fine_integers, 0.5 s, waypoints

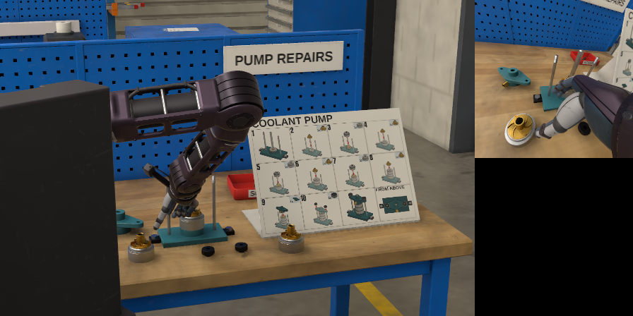R 189 -489 90, 44 22 -87, 44 -90 0, 70, tips 13 -2 105, 19 80 105, 6 80 105, -8 34 56, -18 33 50. Base. Camera -1015 493 712, 67 -68 -30, -71 -70 0
18893,-48902,8982,-28552,-6529,-7539,7007,1280,-237,10452,1948,8034,10550,550,8025,10529,-809,3405,5558,-1805,3296,4989,0,0,0

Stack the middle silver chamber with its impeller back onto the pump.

19544,-45908,6873,-26489,-10756,-7136,6992,1286,-258,10455,1946,8050,10547,554,8041,10530,-811,3405,5535,-1807,3310,4941,4,7,-1
